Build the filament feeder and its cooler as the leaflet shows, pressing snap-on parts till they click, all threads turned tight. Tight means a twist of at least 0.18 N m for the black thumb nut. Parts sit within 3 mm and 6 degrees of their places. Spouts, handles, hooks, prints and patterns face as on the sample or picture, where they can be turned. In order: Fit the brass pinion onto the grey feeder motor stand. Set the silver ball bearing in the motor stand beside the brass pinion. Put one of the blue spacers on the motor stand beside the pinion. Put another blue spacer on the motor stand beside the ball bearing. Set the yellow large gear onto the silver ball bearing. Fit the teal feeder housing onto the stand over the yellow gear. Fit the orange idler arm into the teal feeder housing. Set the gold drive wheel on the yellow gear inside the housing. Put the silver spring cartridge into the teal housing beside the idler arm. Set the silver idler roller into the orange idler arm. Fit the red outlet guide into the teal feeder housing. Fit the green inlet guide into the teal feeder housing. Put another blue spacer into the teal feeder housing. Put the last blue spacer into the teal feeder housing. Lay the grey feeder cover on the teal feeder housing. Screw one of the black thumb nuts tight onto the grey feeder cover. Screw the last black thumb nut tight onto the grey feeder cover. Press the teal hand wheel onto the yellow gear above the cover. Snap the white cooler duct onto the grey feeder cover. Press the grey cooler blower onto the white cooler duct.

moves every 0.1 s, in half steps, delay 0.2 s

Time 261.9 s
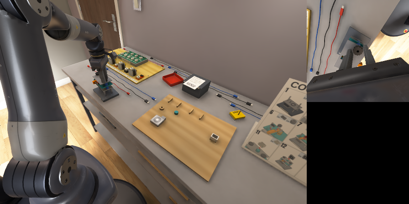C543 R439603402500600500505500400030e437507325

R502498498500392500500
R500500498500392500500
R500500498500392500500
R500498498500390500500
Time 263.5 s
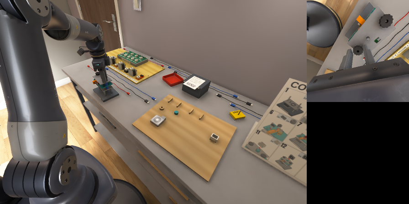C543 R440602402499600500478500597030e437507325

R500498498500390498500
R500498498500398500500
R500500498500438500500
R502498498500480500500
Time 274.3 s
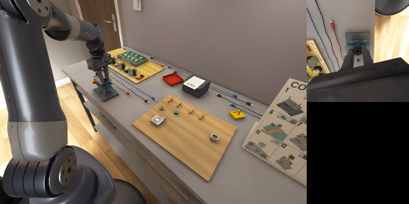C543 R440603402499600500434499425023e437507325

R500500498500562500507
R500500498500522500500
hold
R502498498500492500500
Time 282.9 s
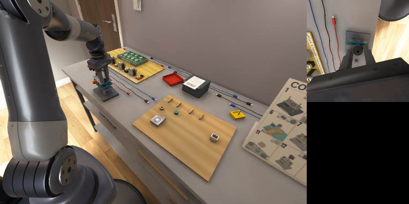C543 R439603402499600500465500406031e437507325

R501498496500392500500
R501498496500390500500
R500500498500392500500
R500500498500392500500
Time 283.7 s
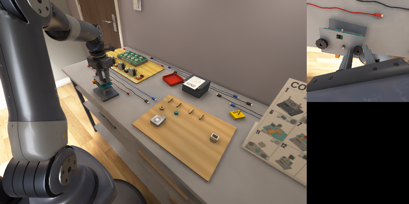C543 R439603402499600500596500473031e437507325

R500498498500392500500
R500498498500392500500
R500498498500392500500
R500498498502390500500
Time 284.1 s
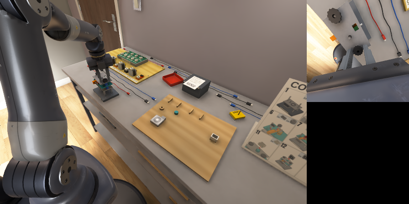C543 R439603402500600500585500553031e437507325

R502498498502392500500
R502498498500392500500
R500498498500392500500
R500500498502390500500
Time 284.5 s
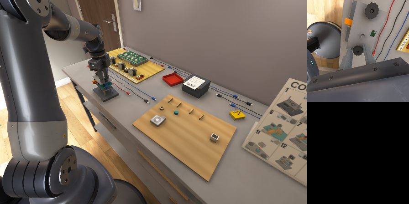C543 R439603402499600500519500598031e437507325

R500498498502390498500
R500498498500390498500
R500498498500392500500
R502500498500418500500
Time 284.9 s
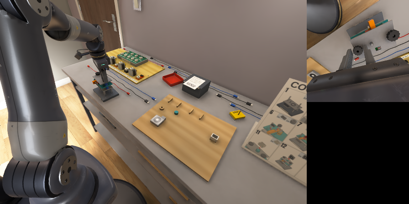C543 R439603402499600500440499580031e437507325

R503498496500458500500
R500498498
R500498498
R500500498502502500469
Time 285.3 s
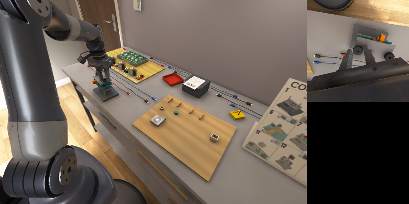C543 R440603402500600500406500533031e437507325

hold
R500498498500500500500
hold
hold
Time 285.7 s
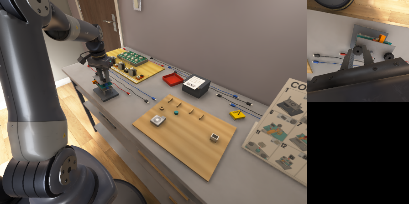C543 R439603402499600500406499533025e437507325

hold
R500498498500546500500
R500498498500592500500
R500498498500608500500
R500498498500604502500
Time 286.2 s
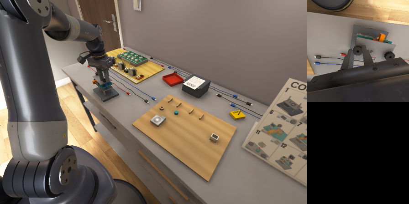C543 R439603402499600500411499546025e437507325

R500498498500486500500
hold
hold
hold
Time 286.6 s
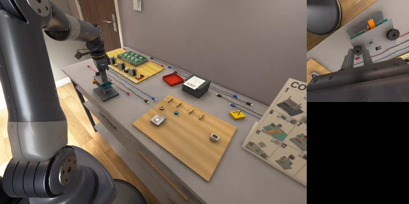C543 R439603402500600500440500580023e437507325

hold
R500500498500512500500
R500502498500524500500
R500504498500528500500
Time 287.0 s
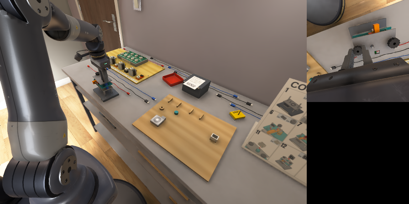C543 R439603402500600500433500574023e437507325

R500504498500526500500
R500504498500516500500
hold
hold
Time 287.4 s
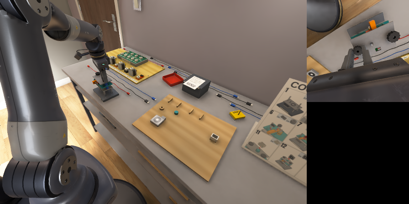C543 R439603402500600500448500585023e437507325

R500506498500516500500
R500508498500530500500
R500510498500536500500
R500510498500534500500
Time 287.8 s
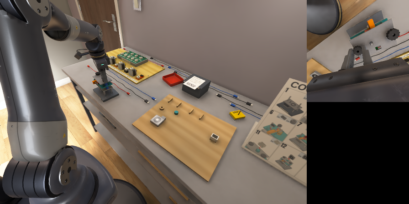C543 R439603402500600500455500589023e437507325

R500510498500522502500
hold
hold
R502504498500502500500
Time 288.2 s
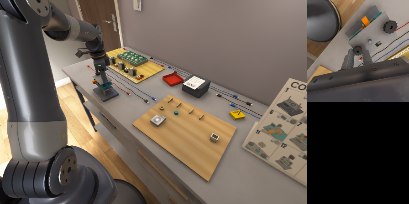C543 R439603402500600500472500596023e437507325

R500500498500502500510
R500498498500502500508
hold
hold
hold
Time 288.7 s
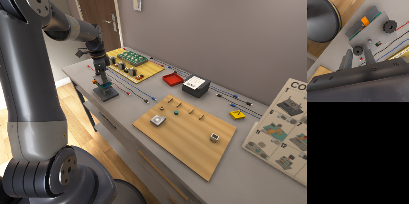C543 R439603402500600500473500596031e437507325

hold
R502488498
R505474497
R512456492500504500500
R525448488500510500500
R553470478500520500500
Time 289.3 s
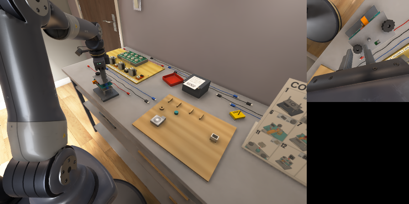C543 R440601402500600500473500596031e437507324

R580500466500530500500
R591516462500536500500
R591522462500536500500
R593524463500536500500
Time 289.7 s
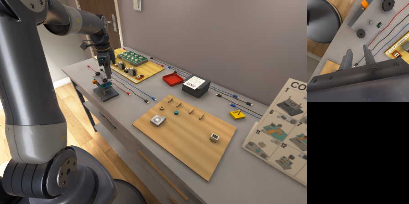C543 R451595397500600500487500599031e440504319

R593526463498536500500
R588528464498534500500
R591528462500536500500
R591528462500536498500
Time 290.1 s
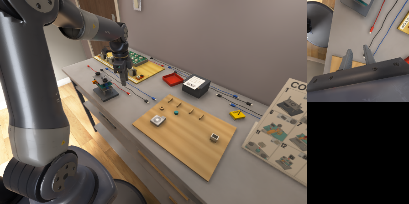C543 R471600389499600500515500599031e447504317

R591530462500534498500
R590530464500534500500
R590530464500536500500
R591530462498536500500
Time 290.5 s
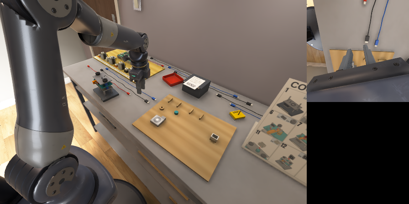C543 R490607381499600500541500591031e455505317

R591530462498536498500
R588530464500534498500
R586530463500534500500
R575526469500530500500
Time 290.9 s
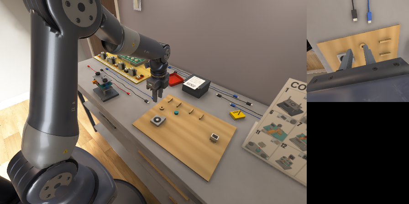C543 R510614373499600500564501577031e465509318

R560520475500524500500
R546514480500518498500
R533510486500514498500
R516506493
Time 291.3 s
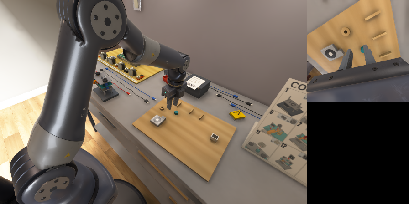C543 R527620366498600500580501560031e475514318

hold
R500498498
hold
hold
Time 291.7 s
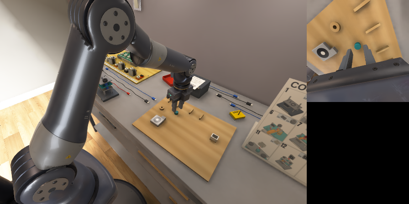C543 R531621364499600500584501555031e478516318

hold
R498498500
R496498501
hold
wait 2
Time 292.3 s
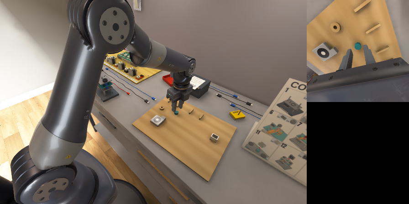C543 R531621364499600500583501555031e478515318

R500514498
R500530498
R498532498
R498526498
hold
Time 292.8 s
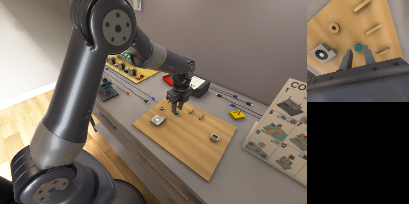C543 R531625364499600500583501555031e479517319

R500502498
hold
hold
R498500500500500500469
hold
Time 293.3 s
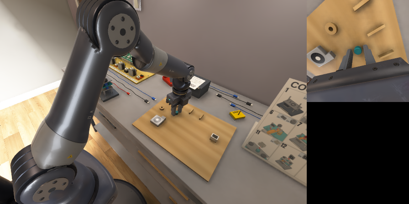C543 R531628364499600500583501555031e480518320

hold
hold
R498496498
R496488501500502500500
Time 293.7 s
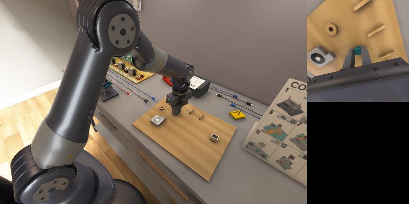C543 R531628364499600500583501555019e480518320

R487478506
R465468514500506500500
R441460523500510500500
R422456534500512500500
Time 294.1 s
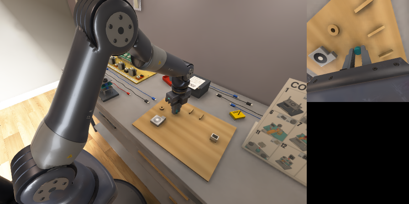C543 R530626365499600500584501554018e479517320

R412458536500514502500
R410462536500516502500
R409464538500516500500
R409466540500516500500
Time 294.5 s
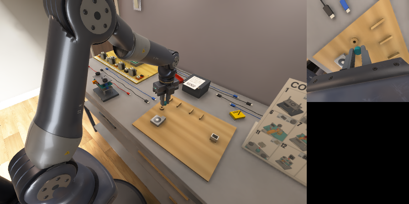C543 R514617372499600500589501547018e468511319

R409468540500516502500
R409470538502514502500
R407470539502514502500
R407470539500516500500
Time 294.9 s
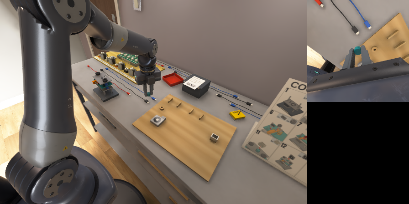C543 R494610381500600499594501535018e457507319

R409470540500516500500
R407472539502516502500
R407472539502516502500
R407474539500516500500
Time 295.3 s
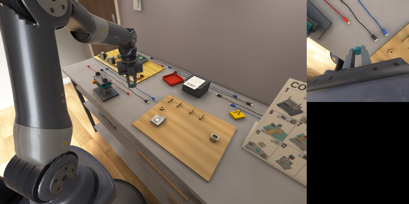C543 R474603391500600499597500524018e449506320

R409476540500516500500
R407480539500516502500
R409482538502514502500
R416492535502514500500
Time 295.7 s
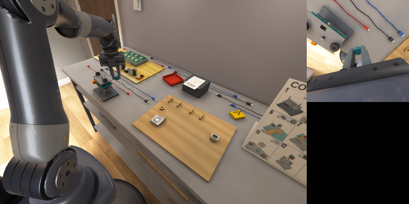C543 R453598400500600500599500512018e441506323

R429504529500512500500
R458512516500508502500
R487516506
R500510500
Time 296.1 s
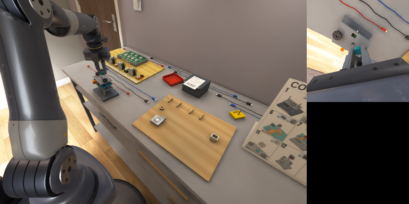C543 R435596408500600500600500501018e435509328

hold
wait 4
R503498496
hold
hold
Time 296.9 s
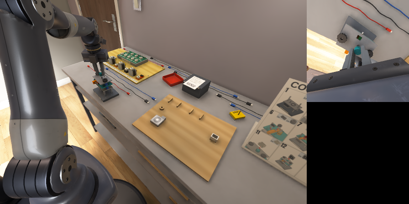C543 R433599409499600500600501500018e434510330

hold
R500506498
R500512498500500498500
R500514498
R501512496500500500500
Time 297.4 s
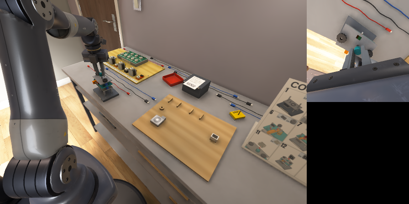C543 R433599409499600500600501500018e435510330

R501510496
R502508498
R500506498
hold
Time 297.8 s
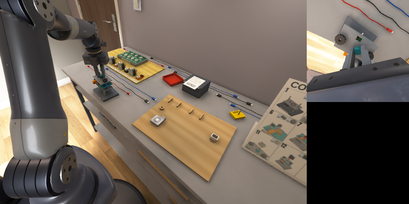C543 R433602409500600500600500500018e434511331

hold
hold
R500506498
R500516498
R502522498
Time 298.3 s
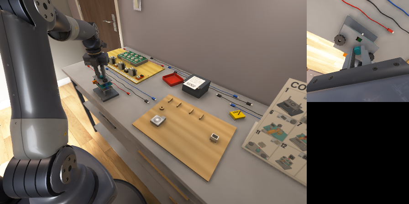C543 R433603409500600500600500500018e434511331

R503530496
hold
R501522496
hold
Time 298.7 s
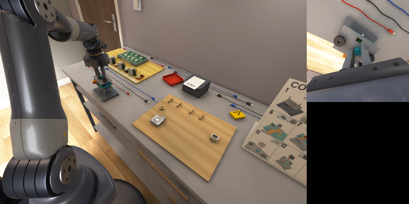C543 R433605409500600501600500500019e434511332

hold
R501512496
R501506496
R501500496
R501494496
hold
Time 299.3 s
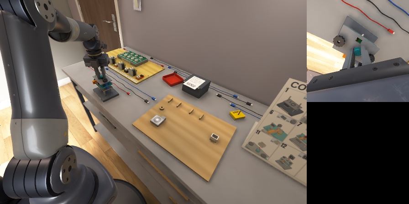C543 R433605409500600500600500500018e434511332

R500494498
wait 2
R500496498
R500498498500500500510
R500498498500500500506
hold
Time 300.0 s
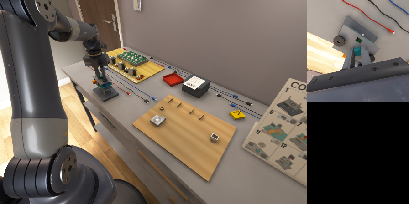C543 R433605409500600500600500500018e434511332

hold
R501498496
R501488496
R505474495
